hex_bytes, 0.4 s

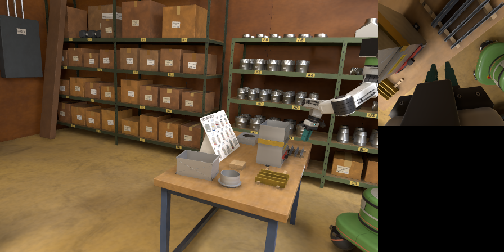R 779 453 1736, -22 97 8, 85 16 50, 22. Base. Camera 604, 1 22 97, 100 -4 0

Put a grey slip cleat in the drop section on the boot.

8EB8757E97D76BBB53C41800800800
